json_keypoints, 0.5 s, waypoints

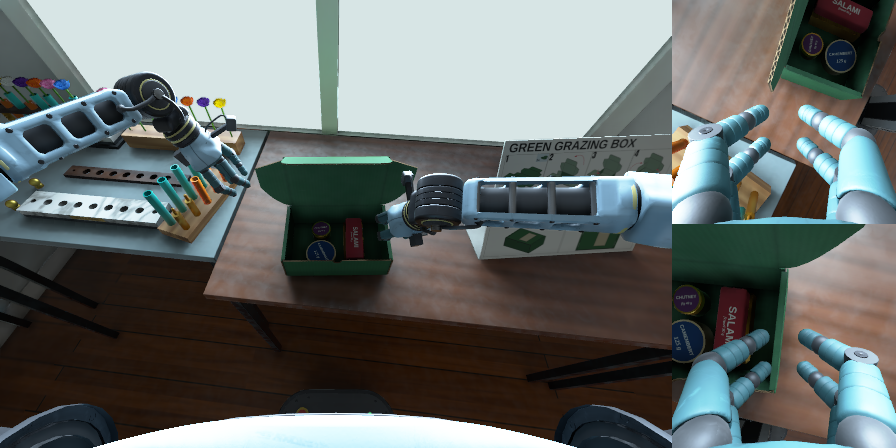R 482 -136 127, 42 7 -91, 13 -99 -1, 26, tips 19 -21 131, 19 21 131, -19 21 131, -19 -21 131. L 562 226 197, 6 -39 -92, -94 -33 8, 27, tips 19 21 131, 19 -22 131, -19 -21 131, -19 22 131. Base. Head 0 54. Camera 127 2 634, 59 0 -81, 0 -100 0
{"right": {"points": [431.6, -144.0, 235.7, 478.6, -113.2, 127.2, 484.5, -159.0, 126.5], "thumb": [18.5, -21.4, 131.3], "index": [18.6, 21.1, 131.0], "middle": [-18.6, 21.0, 131.0], "ring": [-18.6, -21.2, 130.9]}, "left": {"points": [554.8, 272.2, 307.6, 539.7, 217.8, 199.1, 583.7, 233.3, 195.3], "thumb": [18.9, 21.2, 131.1], "index": [18.6, -21.8, 130.9], "middle": [-18.6, -21.5, 131.0], "ring": [-18.6, 21.5, 131.2]}, "base": [0.0, 0.0, 0.000], "head": [0.001, 0.942]}

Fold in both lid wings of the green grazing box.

{"right": {"points": [519.1, -242.7, 272.3, 526.9, -184.1, 165.4, 560.5, -215.5, 160.6], "thumb": [18.5, -21.2, 131.3], "index": [18.6, 21.2, 130.9], "middle": [-18.6, 21.2, 131.0], "ring": [-18.6, -22.3, 131.0]}, "left": {"points": [578.6, 237.5, 264.7, 557.0, 177.5, 160.3, 600.9, 192.8, 153.0], "index": [18.6, -21.5, 130.8], "middle": [-18.6, -22.3, 131.0], "ring": [-18.6, 21.5, 131.3]}, "base": [0.0, 0.2, 0.000]}
